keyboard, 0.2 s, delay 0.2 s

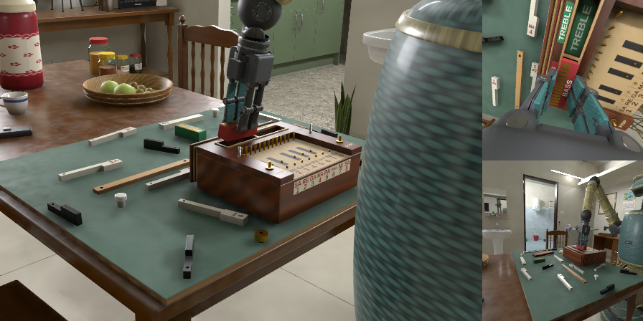R 9 344 1125, -13 99 5, 70 13 -70, 29. Base. Camera 508, 1 36 93, 100 -3 0

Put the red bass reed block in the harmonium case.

> d1 f3 x6
